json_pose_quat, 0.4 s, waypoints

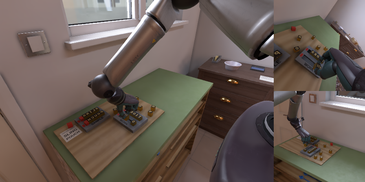R 531 19 942, 2 0 -100, 20 -98 1, 9, tips 15 30 124, 16 61 125, 7 45 63, -10 42 56, -22 41 51. Base. Camera 140 307 1361, 63 -57 -52, -68 -73 -2
{"arm": {"position": [0.531, 0.019, 0.942], "rotation": [0.002, 0.995, 0.100, 0.009], "gripper": 0.009, "thumb": [0.015, 0.030, 0.124], "index": [0.016, 0.061, 0.125], "middle": [0.007, 0.045, 0.063], "ring": [-0.010, 0.042, 0.056], "little": [-0.022, 0.041, 0.051]}, "base": [0.000, 0.000, 0.000]}

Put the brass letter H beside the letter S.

{"arm": {"position": [0.526, 0.002, 0.939], "rotation": [0.003, 0.999, 0.039, 0.004], "gripper": 0.000, "thumb": [0.017, 0.046, 0.119], "index": [0.018, 0.046, 0.120], "ring": [-0.010, 0.043, 0.056], "little": [-0.021, 0.040, 0.052]}}
